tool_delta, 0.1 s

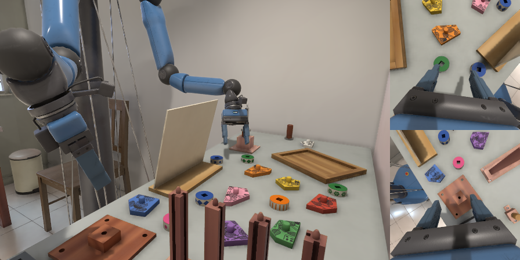R -186 191 429, 30 93 22, 58 0 -82, 70. L 159 272 911, 3 85 -52, -100 0 -7, 72. Base. Camera 346, 0 24 97, 100 0 0

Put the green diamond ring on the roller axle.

R500500500500500500500 L511474515509505487500
